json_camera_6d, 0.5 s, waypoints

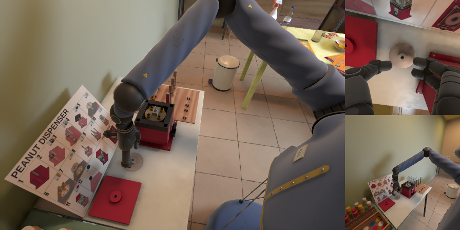R -176 167 820, -4 67 74, 6 -74 67, 46, tips 0 -36 161, 15 33 160, -15 33 160. Base. Camera 788, 5 -67 -74
{"arm": {"position": [-0.176, 0.167, 0.820], "rotation": [-0.997, -0.073, 0.006, 0.059, -0.740, 0.671], "gripper": 0.046, "thumb": [0.000, -0.036, 0.161], "index": [0.015, 0.033, 0.160], "middle": [-0.015, 0.033, 0.160]}, "base": [0.000, 0.000, 0.000]}

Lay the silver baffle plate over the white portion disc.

{"arm": {"position": [-0.178, 0.188, 0.842], "rotation": [-0.997, -0.076, 0.004, 0.059, -0.739, 0.671], "gripper": 0.046, "thumb": [0.000, -0.035, 0.159], "index": [0.015, 0.033, 0.161], "middle": [-0.015, 0.034, 0.159]}, "base": [0.000, 0.000, 0.000]}
